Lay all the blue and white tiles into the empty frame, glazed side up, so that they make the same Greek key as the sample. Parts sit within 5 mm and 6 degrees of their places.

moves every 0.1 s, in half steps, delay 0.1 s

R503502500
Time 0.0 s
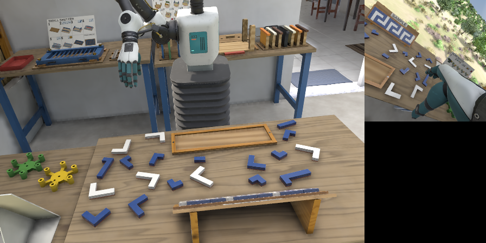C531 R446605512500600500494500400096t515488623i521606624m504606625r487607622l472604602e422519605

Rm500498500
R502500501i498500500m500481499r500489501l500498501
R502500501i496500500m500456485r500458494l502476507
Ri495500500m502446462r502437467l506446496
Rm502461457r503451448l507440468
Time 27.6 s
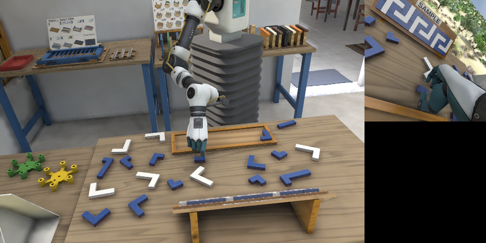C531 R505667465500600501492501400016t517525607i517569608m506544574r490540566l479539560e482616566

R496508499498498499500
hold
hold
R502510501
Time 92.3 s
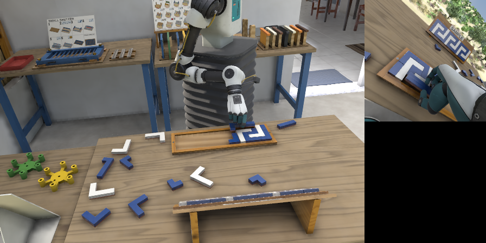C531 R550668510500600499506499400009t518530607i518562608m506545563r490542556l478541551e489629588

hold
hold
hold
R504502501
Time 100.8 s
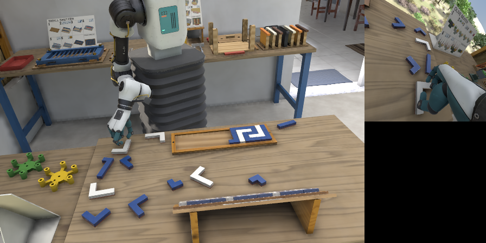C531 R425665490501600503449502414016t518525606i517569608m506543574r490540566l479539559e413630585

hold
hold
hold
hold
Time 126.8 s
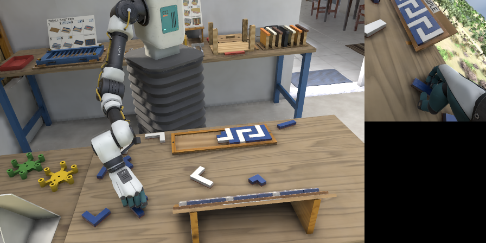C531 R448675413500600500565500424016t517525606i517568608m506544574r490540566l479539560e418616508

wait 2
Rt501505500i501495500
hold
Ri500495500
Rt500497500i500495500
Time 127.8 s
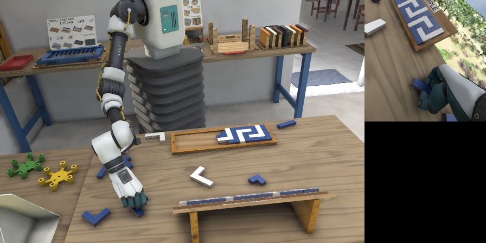C531 R448676413500600500565500424010t518527606i518562607m506544574r490540566l478539559e418616508

R502490501m500500497r500500497l501501497
R502470501t501512495i502488494m500500497r500500497l501501497
R505456515500496500500m500500497
R513452540500490500500m500500497r500500497l500500498
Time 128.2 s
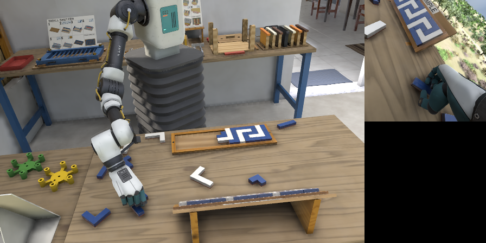C531 R448673413500600500565500424008t518530607i518562608m506544570r491540562l479540555e417616508

R525460572500482500500
R535476601500476500500m500500497r499501497l500500498
R539490612501472498500
R538496606501474498500m500500497l500501499
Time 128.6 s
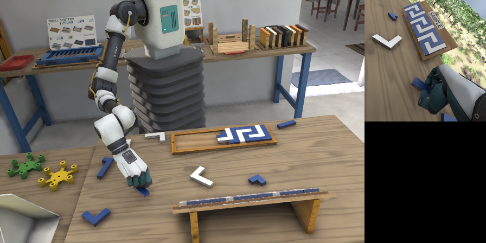C531 R453664427500600499574500432008t518530607i518562608m506544566r490540559l479540553e407618517

R530502581501480498500
R521510555503486500500m500501498r500501499l500501499
R511510530502492501500
R505506510500496500500
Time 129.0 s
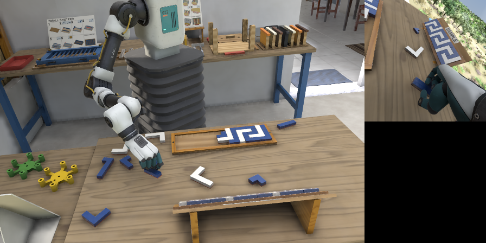C531 R459665445500600500583500444008t518530607i518562608m506544563r490541557l478541552e400621526

R503502503r500502499l500501499
hold
hold
B500501504
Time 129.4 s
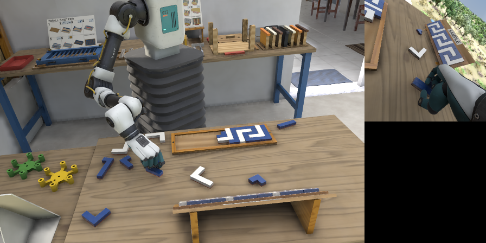C531 R460665446500600500584500446008t518530607i518562608m506545563r490543556l478542551e400621527

B502504517
B504508534
B506512549
B507514559
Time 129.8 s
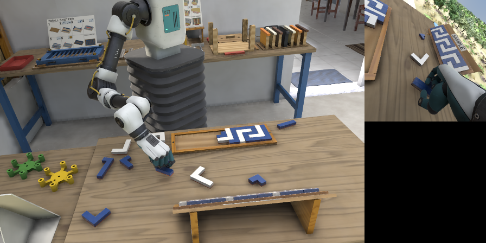C531 R472665446500600500588500452008t518530607i518562608m506545563r490543556l478542550e405621524

B508515564
B508515564
B507514558
B505511546
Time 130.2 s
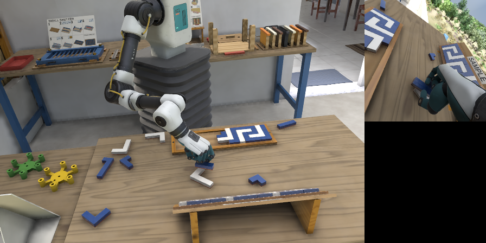C531 R503665449500600500595500468008t518530607i518562608m506545563r490543556l478542550e426621513

B503507531
B502503514
hold
hold
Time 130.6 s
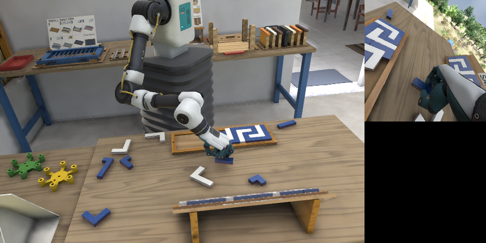C531 R520665453500600500597500477008t518530607i518562608m506545563r490543556l478542550e437621510

hold
hold
hold
hold
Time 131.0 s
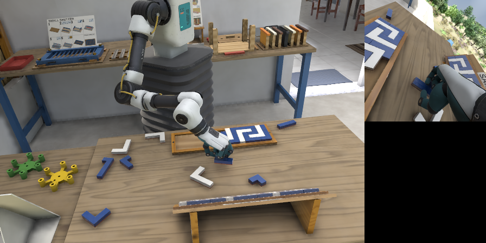C531 R520665453500600500597500477008t518530607i518562608m506545563r490543556l478542550e437621510

R499496528500492500500
R501492561500484500500
R500494595500474500500
R501500616500468500500
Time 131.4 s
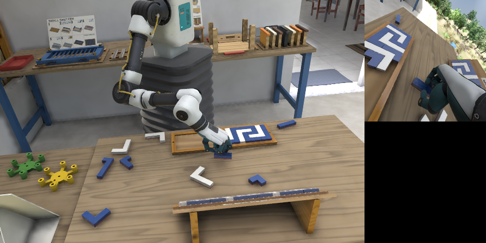C531 R520664461500600500599500485008t518530607i518562608m506545563r490543556l478542550e434621512

R501506619500468500500
R501510601500472500500
R501516572500480500500
R502520544502488501500t499512493i502488494
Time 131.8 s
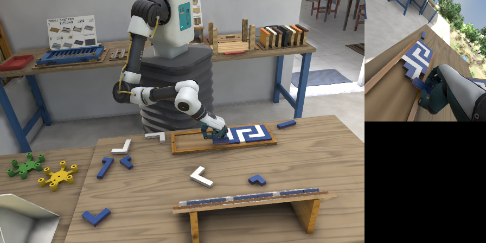C531 R520665484500600499600500507008t518530607i518562608m506545563r490543556l478542550e431626524

R500516521
hold
R502502501
hold
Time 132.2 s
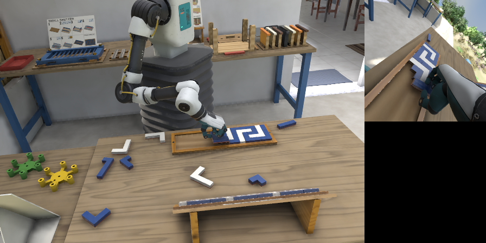C531 R520668488500600500599500510008t517530607i518562608m506545563r490543556l478542550e432628529

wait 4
R501500498
hold
hold
R502502501
